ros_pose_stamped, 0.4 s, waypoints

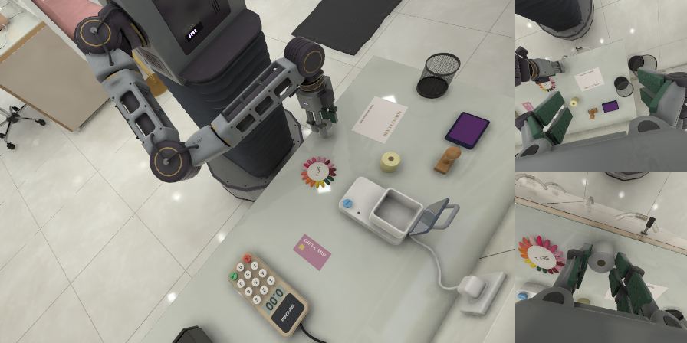R 517 5 56, 20 -1 -98, 1 100 -1, 41. L 557 222 358, 0 0 -100, 0 100 0, 112. Camera 805 -370 718, -47 18 -87, 73 63 -26
right_pose: {position: {x: 0.5173, y: 0.0050, z: 0.0560}, orientation: {x: 0.005, y: 0.995, z: -0.005, w: 0.102}}
right_gripper: {position: 0.0411}
left_pose: {position: {x: 0.5565, y: 0.2222, z: 0.3582}, orientation: {x: 0.001, y: -1.000, z: 0.000, w: 0.001}}
left_gripper: {position: 0.1120}

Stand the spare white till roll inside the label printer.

right_pose: {position: {x: 0.5183, y: 0.0056, z: 0.0757}, orientation: {x: -0.002, y: 0.995, z: -0.002, w: 0.104}}
right_gripper: {position: 0.0353}
left_pose: {position: {x: 0.5562, y: 0.2223, z: 0.3585}, orientation: {x: 0.001, y: -1.000, z: 0.000, w: 0.000}}
